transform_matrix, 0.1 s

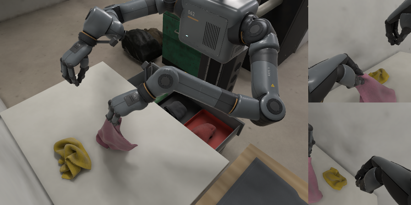R 667 -125 420, 21 1 -98, 98 7 21, 0, tips 16 41 122, 24 55 125, 6 55 125, -13 51 121. L 650 59 375, 22 -36 -90, -95 12 -28, 0, tips 16 -39 124, 24 -51 125, 6 -51 126, -13 -48 121. Base. Camera 872 490 953, -46 -49 -74, -73 69 0
right matrix: -0.068 0.976 0.205 0.667 0.998 0.067 0.011 -0.125 -0.003 0.205 -0.979 0.420; gripper: 0.000; thumb: 0.016 0.041 0.122; index: 0.024 0.055 0.125; middle: 0.006 0.055 0.125; ring: -0.013 0.051 0.121
left matrix: -0.210 -0.952 0.224 0.650 -0.924 0.119 -0.364 0.059 0.319 -0.283 -0.904 0.375; gripper: 0.000; thumb: 0.016 -0.039 0.124; index: 0.024 -0.051 0.125; middle: 0.006 -0.051 0.126; ring: -0.013 -0.048 0.121
base: 0.000 0.000 0.000

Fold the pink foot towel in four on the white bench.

right matrix: -0.042 0.968 0.248 0.668 0.999 0.040 0.013 -0.124 0.003 0.248 -0.969 0.412; thumb: 0.020 0.063 0.112; index: 0.023 0.042 0.119; middle: 0.006 0.049 0.121
left matrix: -0.224 -0.936 0.272 0.659 -0.954 0.153 -0.260 0.067 0.202 -0.317 -0.927 0.395; thumb: 0.021 -0.074 0.107; index: 0.022 -0.031 0.116; middle: 0.006 -0.038 0.119
